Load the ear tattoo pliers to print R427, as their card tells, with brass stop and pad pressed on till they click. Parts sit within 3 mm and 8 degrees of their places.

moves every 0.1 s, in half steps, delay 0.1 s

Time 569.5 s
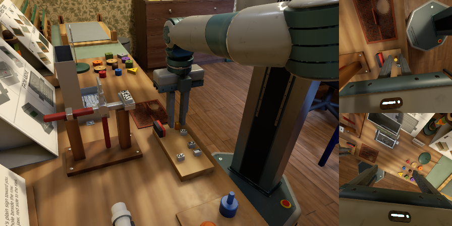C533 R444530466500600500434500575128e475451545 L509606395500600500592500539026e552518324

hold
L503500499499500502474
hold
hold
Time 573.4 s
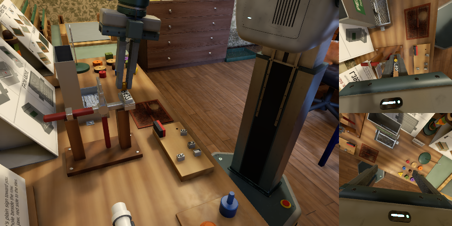C533 R444529466500600500434500575128e475451545 L474570386484598493591518538013e545495331

L503502499506498487500
L500500500509498480500
L499502497511500476500
L499504497510500478500
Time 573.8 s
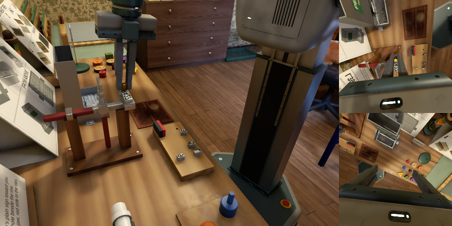C533 R444530466500600500434500575128e475451545 L473571385493600497591508540013e544496333

L501502498507500485500
hold
hold
hold
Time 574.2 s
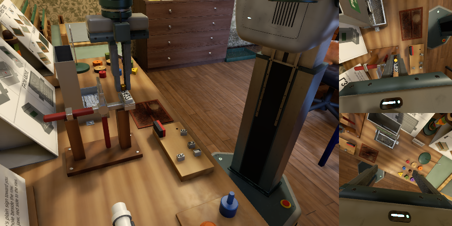C533 R444530466500600500434500575128e475451545 L473572385499600500592501540013e542498335

hold
L503504499
L503510499
L503516499
L503520499
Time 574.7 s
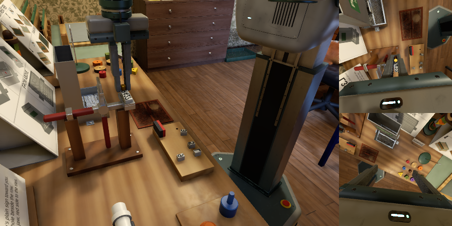C533 R444529466500600500434500575128e475451545 L473572385499600499592501540013e542498335

hold
hold
L503512499
L503504499
L503498499
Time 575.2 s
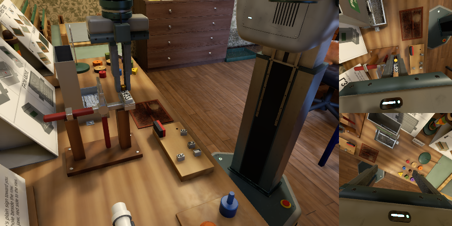C533 R444529466500600500434500575128e475451545 L473572385499600499592501540013e542498335

L503494499
L503492499
hold
hold
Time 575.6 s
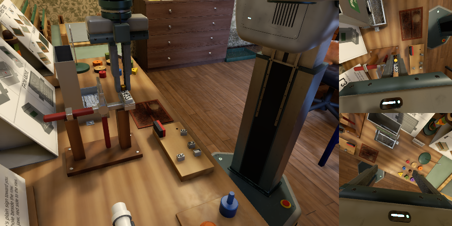C533 R444530466500600500434500575128e475451545 L473572385499600500592501540013e542498335

L503492499500500500513
hold
hold
hold
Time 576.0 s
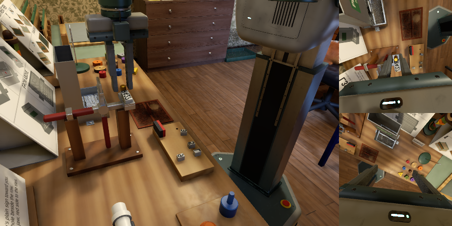C533 R444529466500600500434500575128e475451545 L473571385499600500592501540026e542498335

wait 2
L504486500
L506472501
L516454503
L532448508
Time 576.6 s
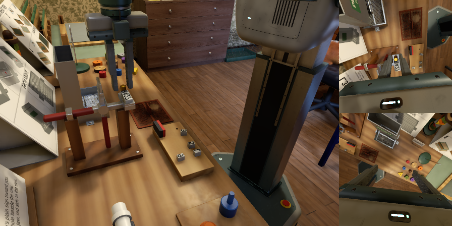C533 R444530466500600500434500575128e475451545 L473569385499600500592501540026e542496335

L564468513
L592498519500498500500
L610532523500496500500
L608558522
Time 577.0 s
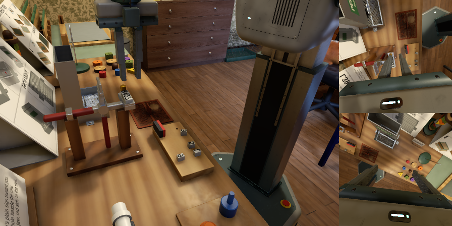C533 R444530466500600500434500575128e475451545 L482565388499600499592501540026e547493330

L586586519501496498500
L556608512
L531624505
L515628500
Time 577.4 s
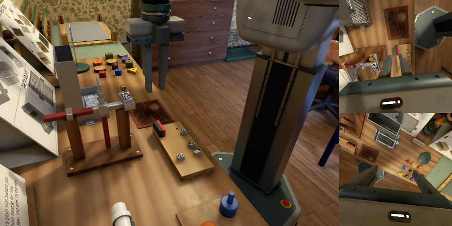C533 R444529466500600500434500575128e475451545 L495578390499600499591501542026e549502326

L511614496
L508592493
L506564492
L505538494
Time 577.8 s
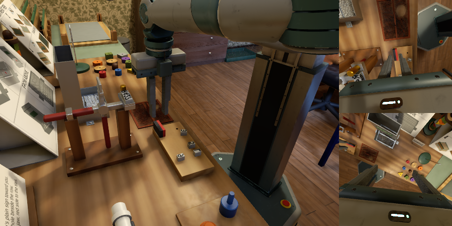C533 R444530466500600500434500575128e475451545 L496596390500600500591500542026e550513326

L504520495
L503510497
hold
L503502499
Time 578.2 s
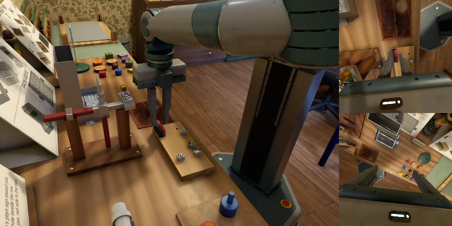C533 R444529466500600500434500575128e475451545 L496600389500600500591500542026e550515326

L503500499500498500500
hold
hold
hold
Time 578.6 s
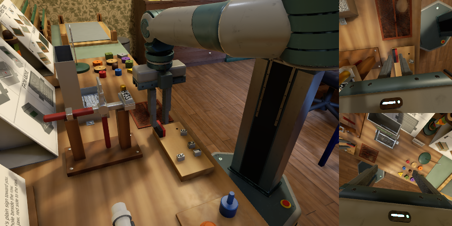C533 R444530466500600500434500575128e475451545 L496600389500600500590500543026e550515325

L503510499
L503520499
L503530499
L502530501
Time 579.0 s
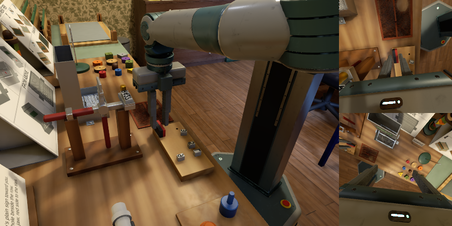C533 R444529466500600500434500575128e475451545 L496604389500600500590500543026e550517326

L502524501
L502516501
hold
L503502499
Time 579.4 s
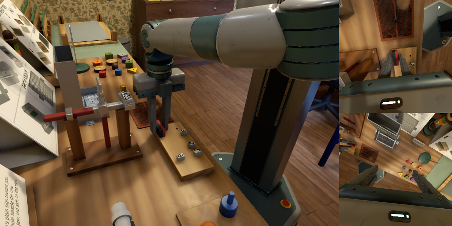C533 R444530466500600500434500575128e475451545 L496606389500600500590500543026e550519326

hold
L503498499500500500474
hold
hold
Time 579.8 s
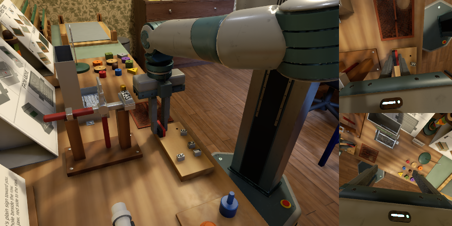C533 R444530466500600500434500575128e475451545 L496607389500600500590500543017e550519326

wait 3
L503486499e497486501
L503470499
L503444499499500502500
L503420499
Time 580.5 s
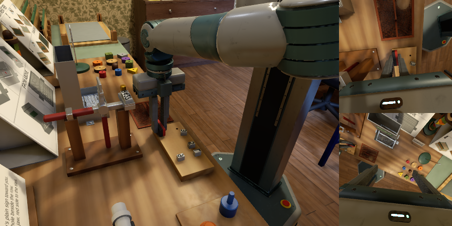C533 R444529466500600500434500575128e475451545 L496604389500600500590500543017e550516326

L503396499497502503500
L503380499497502503500
L503368499494502504500
L501364498492502503500
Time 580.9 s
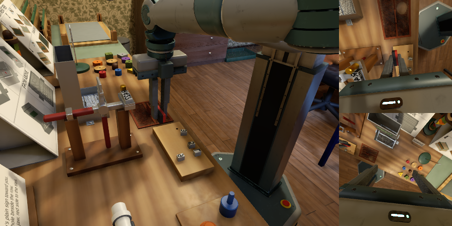C533 R444530466500600500434500575128e475451545 L496586388498600498591503542017e551505325

L494366495491502505500
L480370491491502505500
L454386480492502503500
L429402468494502504500
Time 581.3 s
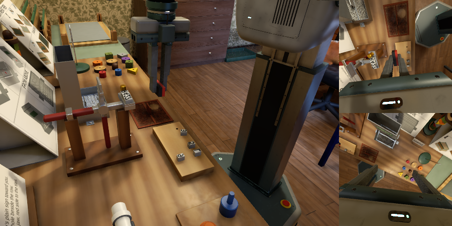C533 R444530466500600500434500575128e475451545 L494568387496600494591507541017e550491326

L407422458494502504500
L393436455
L386446451496502505500
L389454450496502505500
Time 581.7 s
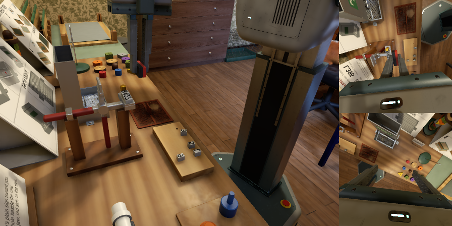C533 R444530466500600500434500575128e475451545 L480556381495600491591508540017e547486332

L407474452
L434494455
L463508466
L484514477
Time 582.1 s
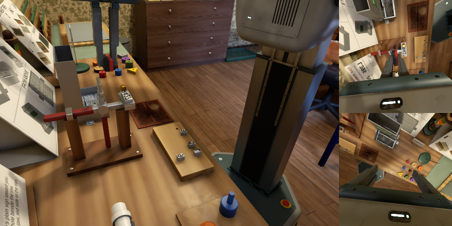C533 R444530466500600500434500575128e475451545 L465552374494599490592509539017e543486337

L497512488
L501508494
hold
L503500499
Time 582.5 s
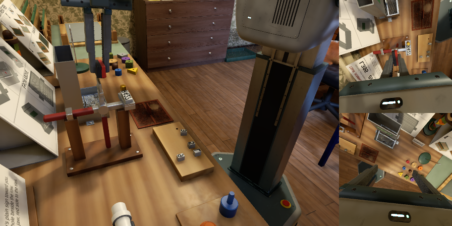C533 R444529466500600500434500575128e475451545 L464554372493599490592510539017e543487336

hold
hold
L503506497
L503514499497500501500
L503516499
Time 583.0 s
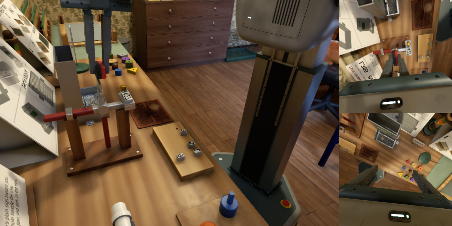C533 R444529466500600500434500575128e475451545 L464556372493599489591511539017e543488336

L503514499
L503508499500500500500
L501504498
hold
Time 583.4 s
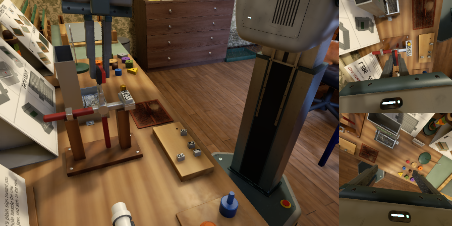C533 R444530466500600500434500575128e475451545 L463557372493599489591511539017e542489336

L501500498
L502500496502500495500
L505500494506500492500
L505502494514500489500
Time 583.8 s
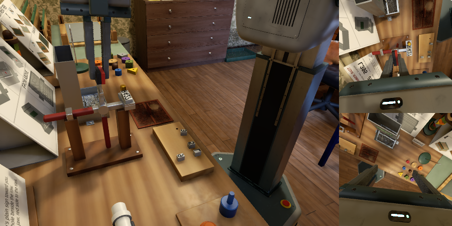C533 R444529466500600500434500575128e475451545 L463557371495599490592508539017e542490337

L504504495519500491500
L503506499
L503506499510500498500
L502506501
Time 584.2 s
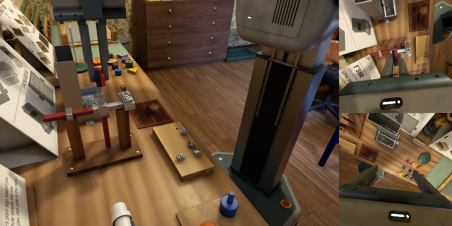C533 R444530466500600500434500575128e475451545 L463558371499600499592501539017e542492336

hold
L502502501500500500500
hold
L503498499
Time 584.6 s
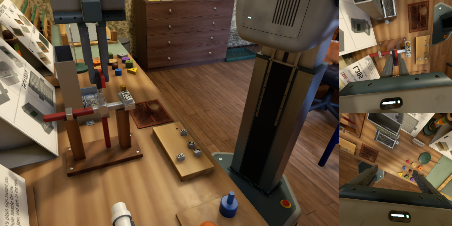C533 R444530466500600500434500575128e475451545 L463559371500600499592500539017e542493336

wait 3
L503506499
L503514499
L503522499
L503522499
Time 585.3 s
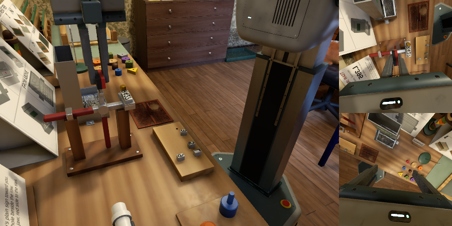C533 R444529466500600500434500575128e475451545 L463560371500600499592501539017e542494336

L503522499
L503522499
L503526499
L503528499
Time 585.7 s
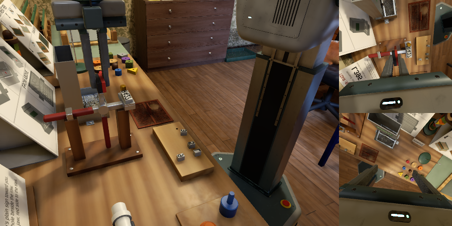C533 R445529466500600500434500575128e475451545 L463562371499600499592501539017e542495336

L503528499
L503526499
L503516499
L503506499
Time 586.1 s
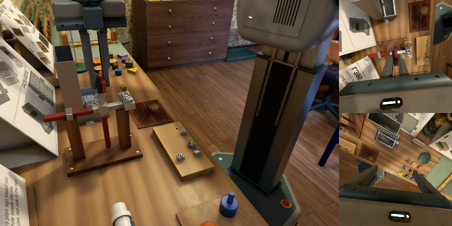C533 R445529466500600500434500575128e474451545 L463562371499600499592501539017e541495336

L503498499
L503492499
L503490499
hold
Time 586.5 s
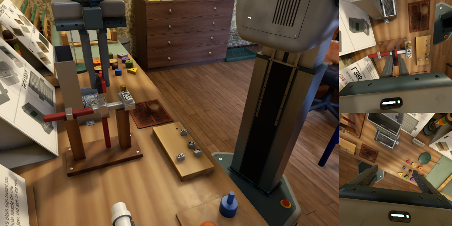C533 R444530466500600500434500575128e475451545 L463562371500600499592500539017e542495336

hold
L503490499500500500510
L503490499500500500509
hold
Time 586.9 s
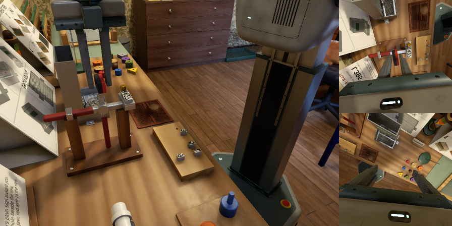C533 R444529466500600500434500575128e475451545 L463561371500600499592501539026e542494336

hold
hold
L504488502
L504472502
L509446504
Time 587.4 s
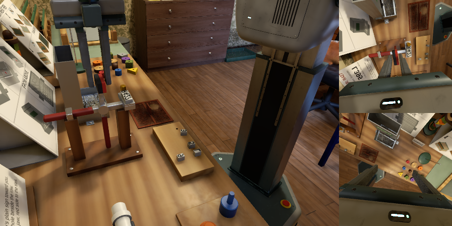C533 R444530466500600500434500575128e475451545 L463559371500600499592500539026e542493336

L519428506
L546426519e522450486
L575434529
L586452534
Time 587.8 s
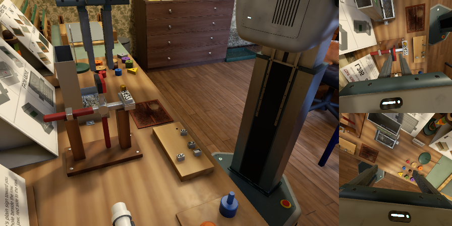C533 R444530466500600500434500575128e475451545 L468549373500600499592501539026e545486334

L578466531
L560480522
L539488515
L523494508
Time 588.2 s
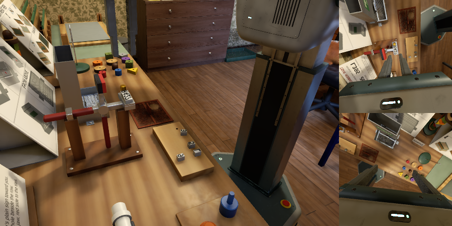C533 R444529466500600500434500575128e475451545 L478545377499600499592501539026e549482330

hold
hold
hold
hold
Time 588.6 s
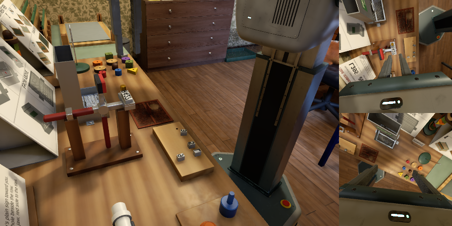C533 R444530466500600500434500575128e475451545 L480545378500600499592500539026e550482330

hold
hold
hold
hold
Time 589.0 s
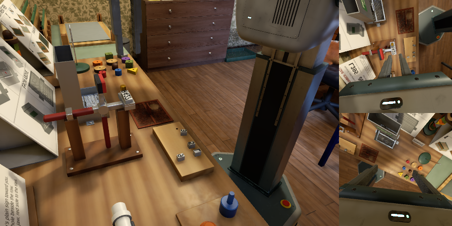C533 R444530466500600500434500575128e475451545 L480545378500600499592500539026e550482330

hold
hold
hold
hold
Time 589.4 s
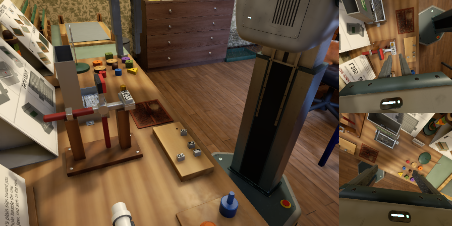C533 R444530466500600500434500575128e475451545 L480545378500600499592500539026e550482330

done
